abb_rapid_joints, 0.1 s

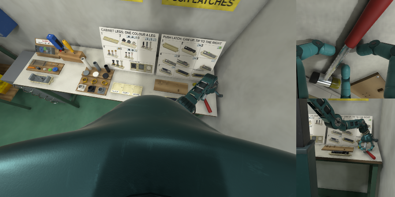R joints 45 35 53 -20 -57 -143, 446 -397 5, 0 5 -100, -26 96 5, 43, tips 0 -29 136, 26 15 136, -26 15 136. Torso joints 705. Camera 87 2 774, 37 1 -93, 3 -100 0
MoveAbsJ [44.6,35.4,52.8,-20.5,-56.6,-143.0], vmax, fine, tool0;
g_MoveTo 42.5;
Set_thumb [0.0,-29.3,136.2];
Set_index [25.7,14.8,136.1];
Set_middle [-25.7,14.8,136.0];
Set_torso [705.1];

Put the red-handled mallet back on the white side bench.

MoveAbsJ [44.6,34.7,56.4,-19.9,-59.2,-144.2], vmax, fine, tool0;
g_MoveTo 48.7;
Set_thumb [0.0,-34.3,140.1];
Set_index [30.7,17.9,141.1];
Set_middle [-30.7,17.8,141.0];
